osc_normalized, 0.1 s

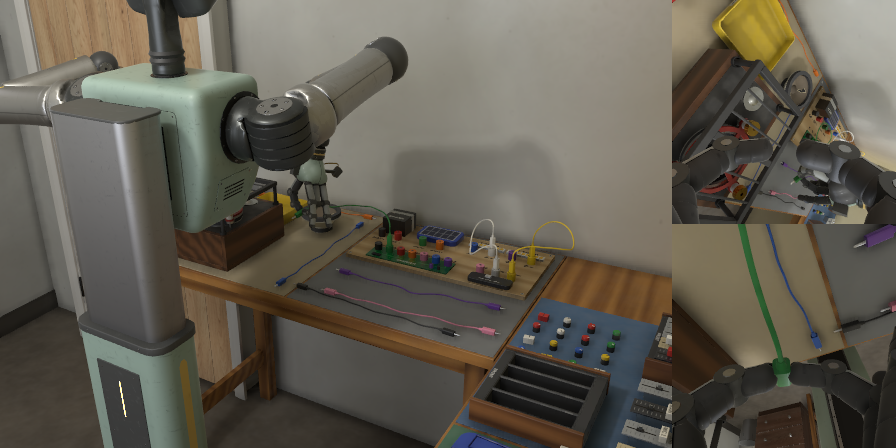R 461 5 139, -27 9 -96, -34 -94 0, 6, tips 0 -14 128, 23 86 142, 0 10 130, -23 77 145. L 480 345 288, 57 -44 -69, 46 -53 71, 15, tips 0 18 129, 23 -102 129, 0 -15 130, -23 -103 129. Base. Camera -916 -975 849, 77 49 -40, 53 -85 -3

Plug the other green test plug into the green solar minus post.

[0.099, -0.100, 0.032, -0.013, -0.121, 0.027, 1.00, 0.000, 0.000, 0.000, 0.000, 0.000, 0.000, 0.000, 0.000, 0.000, 0.000, 0.000, 0.000, 0.000, 0.000, 0.000, 0.000, 0.000, 0.000, 0.76, 0.000, 0.000, 0.000, 0.000, 0.000, 0.000, 0.000, 0.000, 0.000, 0.000, 0.000, 0.000, 0.000, 0.000, 0.000]
